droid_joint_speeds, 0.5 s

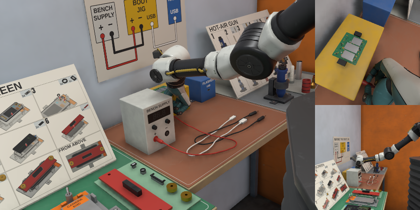R joints 35 32 38 13 -64 112, 493 -601 33, 53 20 -83, -46 -75 -48, 0, tips 15 35 106, 19 54 109, 7 45 62, -10 43 56, -22 42 51. Torso joints 439. Base. Camera 186 374 514, 29 -87 -40, -96 -28 -9

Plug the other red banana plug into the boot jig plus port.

[-0.14, 0.02, 0.18, 0.05, -0.05, 0.05, 1.00, 0.000, 0.000, 0.000, 0.000, 0.000, 0.000, 0.000, 0.000, 0.000, 0.000, 0.000, 0.000, 0.000, 0.000, 0.000, 0.000, 0.000, 0.000, 0.000]
